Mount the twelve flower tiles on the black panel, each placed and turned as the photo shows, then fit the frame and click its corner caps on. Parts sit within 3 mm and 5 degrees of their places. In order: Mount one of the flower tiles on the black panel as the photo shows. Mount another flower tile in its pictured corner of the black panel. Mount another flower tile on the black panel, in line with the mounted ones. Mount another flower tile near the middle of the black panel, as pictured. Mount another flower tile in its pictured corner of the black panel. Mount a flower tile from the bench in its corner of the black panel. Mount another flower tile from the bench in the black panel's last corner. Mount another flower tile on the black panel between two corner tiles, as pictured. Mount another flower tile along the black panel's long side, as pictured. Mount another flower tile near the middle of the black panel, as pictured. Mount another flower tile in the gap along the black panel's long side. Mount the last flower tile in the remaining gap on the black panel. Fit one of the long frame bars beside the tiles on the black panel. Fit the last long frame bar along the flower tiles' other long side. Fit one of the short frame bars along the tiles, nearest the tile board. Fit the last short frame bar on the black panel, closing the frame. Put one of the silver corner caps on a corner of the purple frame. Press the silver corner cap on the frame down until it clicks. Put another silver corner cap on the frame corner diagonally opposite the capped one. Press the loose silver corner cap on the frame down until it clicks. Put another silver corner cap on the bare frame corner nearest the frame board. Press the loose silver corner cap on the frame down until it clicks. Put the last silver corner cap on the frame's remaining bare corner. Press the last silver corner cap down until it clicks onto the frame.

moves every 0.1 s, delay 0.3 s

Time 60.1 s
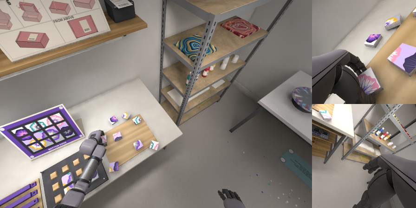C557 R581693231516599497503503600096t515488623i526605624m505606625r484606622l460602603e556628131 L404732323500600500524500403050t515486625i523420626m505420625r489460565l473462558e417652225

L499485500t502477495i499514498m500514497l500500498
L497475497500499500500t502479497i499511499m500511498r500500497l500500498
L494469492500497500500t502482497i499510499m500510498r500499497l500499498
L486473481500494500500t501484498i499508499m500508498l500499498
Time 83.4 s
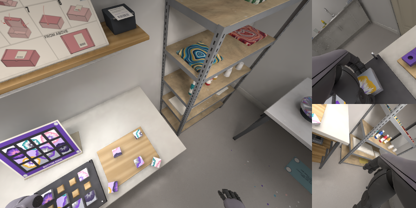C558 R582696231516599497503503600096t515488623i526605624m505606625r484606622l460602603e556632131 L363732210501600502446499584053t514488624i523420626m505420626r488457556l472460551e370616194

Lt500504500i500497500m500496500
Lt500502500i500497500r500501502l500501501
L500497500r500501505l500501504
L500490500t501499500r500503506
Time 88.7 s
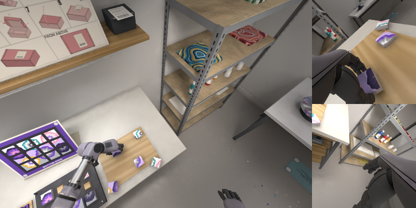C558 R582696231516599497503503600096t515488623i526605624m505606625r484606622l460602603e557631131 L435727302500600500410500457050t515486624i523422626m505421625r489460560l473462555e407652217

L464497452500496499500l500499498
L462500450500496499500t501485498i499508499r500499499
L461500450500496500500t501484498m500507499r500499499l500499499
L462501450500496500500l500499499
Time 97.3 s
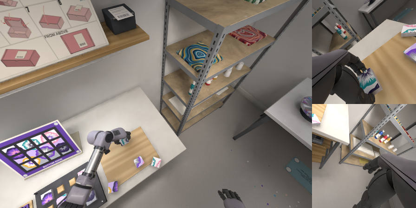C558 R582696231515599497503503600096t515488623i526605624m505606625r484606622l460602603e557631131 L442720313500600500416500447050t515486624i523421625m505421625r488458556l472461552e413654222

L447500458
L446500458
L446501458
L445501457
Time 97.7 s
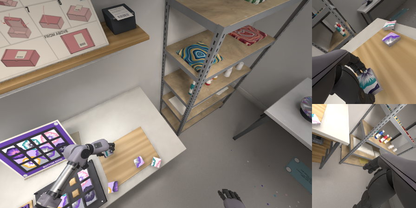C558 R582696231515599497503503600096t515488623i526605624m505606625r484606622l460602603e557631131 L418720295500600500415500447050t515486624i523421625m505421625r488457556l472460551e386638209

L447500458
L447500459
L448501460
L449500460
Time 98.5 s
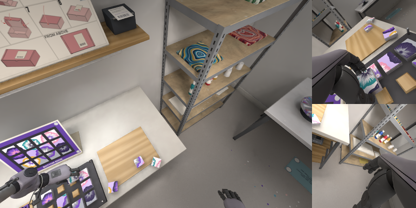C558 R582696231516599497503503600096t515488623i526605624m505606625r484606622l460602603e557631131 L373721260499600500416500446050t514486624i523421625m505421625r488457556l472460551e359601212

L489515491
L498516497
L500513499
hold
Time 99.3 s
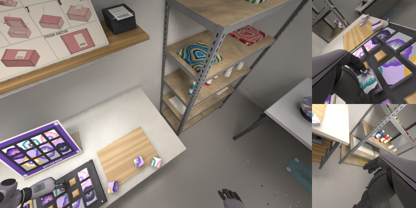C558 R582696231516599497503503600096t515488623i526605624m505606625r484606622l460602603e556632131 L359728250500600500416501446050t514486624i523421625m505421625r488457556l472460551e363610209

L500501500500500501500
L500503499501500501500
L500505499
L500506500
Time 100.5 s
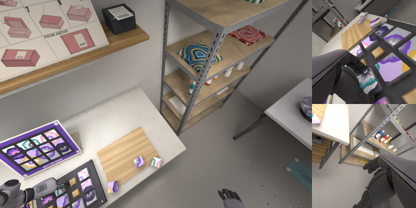C558 R582696231516599497503503600096t515488623i526605624m505606625r484606622l460602603e556632131 L359732249500600501416500446051t514487624i523421626m505421625r488457556l472460551e366616208

Lt500501500i500499500m500499500
Lt500502500i500498500m500498500
hold
L500499500t501503500m500499500
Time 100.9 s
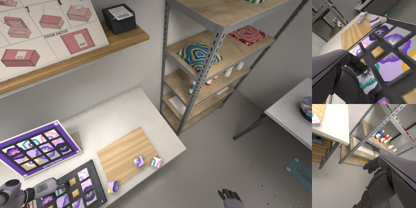C558 R582696231516599497503503600096t515488623i526605624m505606625r484606622l460602603e556631131 L359732249499600501416500446053t514487624i524419626m505419626r488457556l472460551e366616208

L500493500
L500485501t501504500i500499500m500499500
L501477504t500506500i500496500m500496500r500501503l500501503
L506473510500499500500t500504500r500502506l501502505
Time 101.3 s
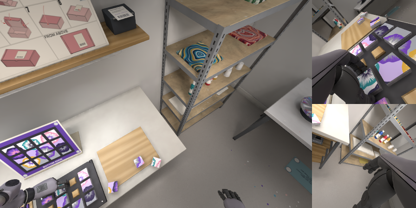C558 R582696231516599497503503600096t515488623i526605624m505606625r484606622l460602603e556632131 L359731249499600501416500446057t515489624i524418626m505418626r488457556l472460551e366615208

L515478522500498500500t500502500r500503507l501502506
L524487534500497500500r500502506l500501505
L532494544500497499500t500499500r500500505l500501504
L535498549500496499500r500500503
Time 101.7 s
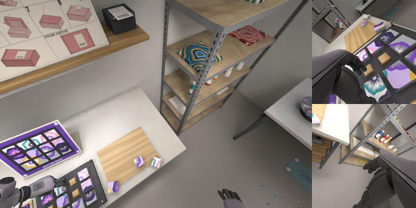C558 R581696231516599497503503600096t515488623i526605624m505606625r484606622l460602603e556631131 L362722254499600501417499444065t515494624i524414626m505414626r489459561l473462555e359602212

L536500553500496500500
L537500554500495500500r500500501
L536500554501495500500
L536500553501495500500
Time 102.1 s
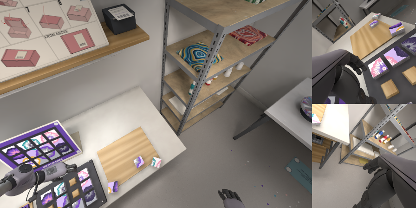C558 R582696231516599497503503600096t515488623i526605624m505606625r484606622l460602603e556632131 L376720274499600500420500440064t515493624i524414626m505414626r489460565l473463559e362607213

L537500553500495500500
L537500554500496500500
L536501553500496500500
L536501553500496501500
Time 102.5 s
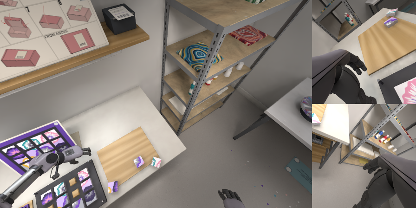C558 R582696231516599497503503600096t515488623i526605624m505606625r484606622l460602603e556632131 L392720296500600500424500435064t515493624i524414626m505414626r489460566l473463559e374627215

L536500552501495501500
L536499553501495500500
L534500550500496500500
L530500544500497500500
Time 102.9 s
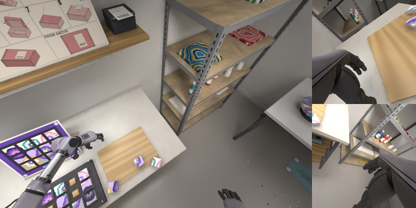C558 R582696231516599497503503600096t515488623i526605624m505606625r484606622l460602603e556632131 L407720319500600500428500430064t515493624i524414626m505414626r489460566l473463559e393643228

L523500533
L513500519500498501500
L505500509
hold
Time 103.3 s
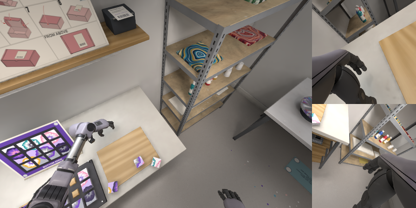C558 R582696231516599497503503600096t515488623i526605624m505606625r484606622l460602603e556632131 L420720337501600500432500427064t515493624i524414626m505414626r489460566l473463559e409648244

L500500500
hold
hold
hold
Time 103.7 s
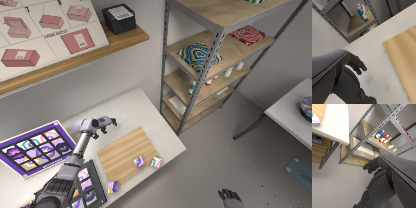C558 R582696231516599497503503600096t515488623i526605624m505606625r484606622l460602603e556631131 L421720339500600500433500426064t515493624i524414626m505414626r489460566l473463559e412648247

B497498498
B490494493
B479488487
B468482479
B457476473
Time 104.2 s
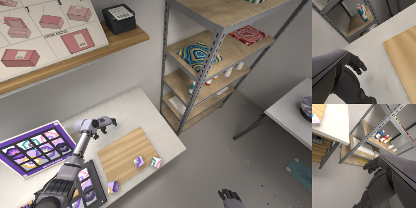C558 R582696230516599497504503600096t515488623i526605624m505606625r484606622l460602603e556632129 L422720339500600500432500426064t515493624i524414626m505414626r489460566l473463559e413648245

B450472468
B446470466
B444469463
B442468462
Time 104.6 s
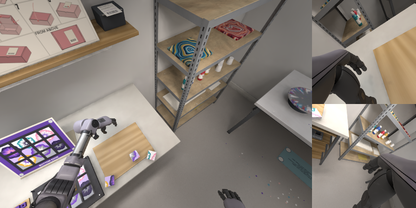C558 R583694221516599497503503600096t515488623i526605624m505606625r484606622l460602603e558629118 L422718330500600500433500426064t515493624i524414626m505414626r489460566l473463559e415646235

B444469463
B449472467
B455476471
B464480477
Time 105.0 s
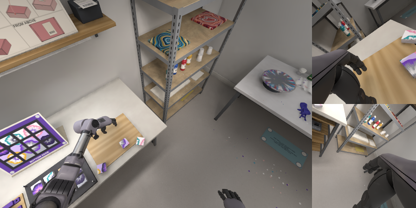C557 R586693222516599496505503600096t515488623i526605624m505606625r484606622l460602603e559628120 L428717334500600499431499427064t515493624i524414626m505414626r489460566l473463559e418645239

B475486484
B487492491
hold
hold
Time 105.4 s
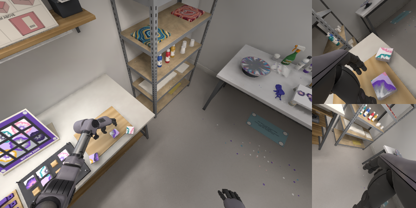C558 R581690220516599496504503600096t515488623i526605624m505606625r484606622l460602603e555626120 L422714330500600500432499427064t515493624i524414626m505414626r489460566l473463559e412642238

hold
hold
hold
hold
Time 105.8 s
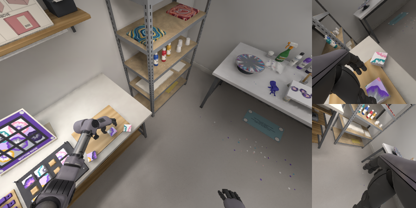C558 R586693229516599497503503600096t515488623i526605624m505606625r484606622l460602603e561628129 L425716336500600500433500426064t515493624i524414626m505414626r489460566l473463559e416645243

L499510500
L498519499
L499524499
L499523500
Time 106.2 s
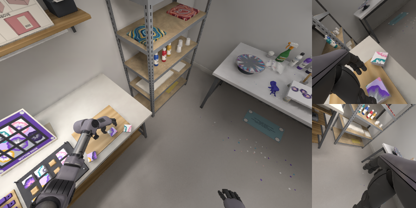C558 R586693228516599497503503600096t515488623i526605624m505606625r484606622l460602603e561628129 L425717336500600500433500426064t515493624i524414626m505414626r489460566l473463559e416645243

L499521500
L500517500t500498500i500501500m500502500
L500512500t500495500i500505500m500505500
L500508500t500495500i499508500
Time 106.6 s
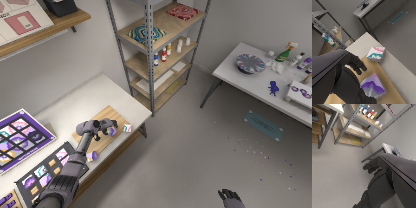C558 R586693228516599497503503600096t515488623i526605624m505606625r484606622l460602603e561628129 L424727335500600500433500426064t515493624i524414626m505414626r489460566l473463559e420644248

Lt500495500i500505500m500505500
L500502500t500496500i500505500m500505500
Lt500501500i500501500m500501500
L500500500t501488499i499507499m500505499r500500499l500500499
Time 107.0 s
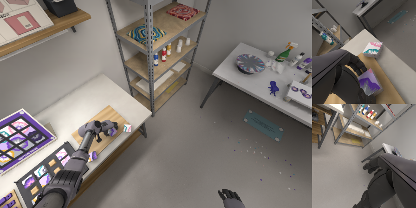C558 R586693228516599497503503600096t515488623i526605624m505606625r484606622l460602603e561628129 L424732335500600500433500426055t515489624i524419626m505418626r489460566l473463559e421643251

Lt502475496i499512498m500510497r500500497l500500498
Lt503466492i499516497m500515495l500500497
Lt502471494i499515498m500513497r500500497
Li499516498m500514497r500500497l500500498
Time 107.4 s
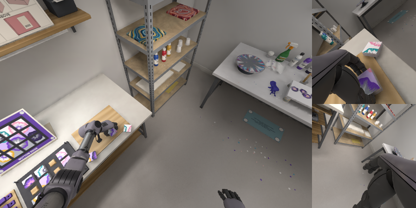C558 R586693228516599497503503600096t515488623i526605624m505606625r484606622l460602603e561628129 L424732335500600500433500426050t515487624i523421625m505421625r489460565l473463558e422643251

Lt502476495i499514498m500512497l500500498
L499500501t502479496i499512498m500511497r500500497l500500498
Lt502482497i499510498m500509498r500499497l500500498
Lt502485498i499509499m500507499l500499498
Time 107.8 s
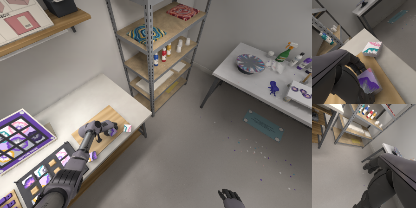C558 R586693228516599497503503600096t515488623i526605624m505606625r484606622l460602603e561628129 L424732335500600500433500426049t514486624i523422626m505422625r489460561l473463556e421643251

Lt502486498i499507499r500499497l500499498
Lt501487499m500506499r500499498l500499498
L500496500r500499498
L500489500t501486498r500499499l500499499
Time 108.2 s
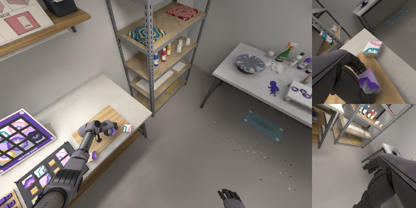C558 R586693228516599497503503600096t515488623i526605624m505606625r484606622l460602603e561628129 L424732335500600500433500426050t515487624i523422625m505421625r488459558l473462553e421643251

L498480499500499500500t501484498i499508499m500507498r500499499
L496472496500497500500t502483498i499509499m500508498l500499499
L488471489500493500500t502482498l500499499
L477477480500487500500
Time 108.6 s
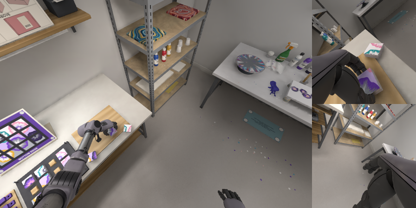C558 R586693228516599497503503600096t515488623i526605624m505606625r484606622l460602603e561628129 L424727335500600500434500425050t515487624i523422625m505422625r488458556l473461551e419644248

L465486470500480499500
L457495463500474499500
L453500459500472500500
L451501457500471500500t501483498
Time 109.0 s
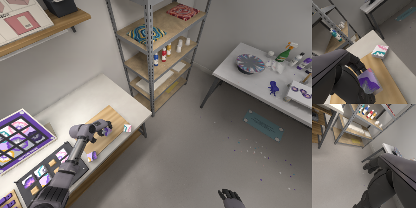C558 R586693228516599497503503600096t515488623i526605624m505606625r484606622l460602603e562628129 L415717328500600500449500414050t515487624i523422625m505422625r488457556l472460551e408645231

L452501458500471500500
L452501459500471500500
L454501460500472500500
L455501461501473500500
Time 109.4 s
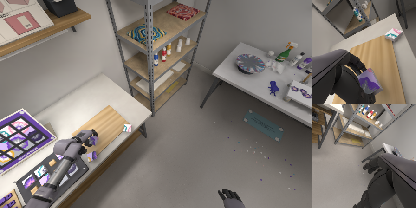C558 R586693228516599497503503600096t515488623i526605624m505606625r484606622l460602603e562628129 L395717310500600499488499401050t515487624i523422625m505422625r488457556l472460551e394639211

L455501462501474500500
L453501460500472500500
L453500460500471500500
L452500459500470500500
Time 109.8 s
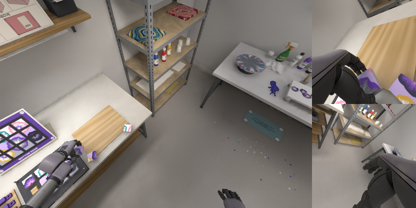C558 R586693228516599497503503600096t515488623i526605624m505606625r484606622l460602603e562628129 L375717294500600500527500404050t515487624i523422625m505422625r488457556l472460551e385629199

L455502462500473500500
L462503468500477500500
L473507477500483500500
L484513487500490500500
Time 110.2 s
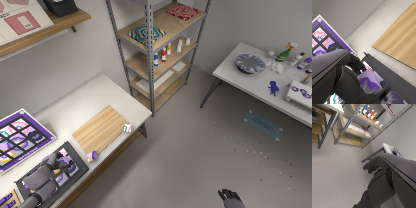C558 R586693228516599497503503600096t515488623i526605624m505606625r484606622l460602603e562628129 L356717277500600500563500422050t515487624i523422625m505422625r488457556l472460551e378619193

L494516495500496500500
L499515499
L500510500
hold
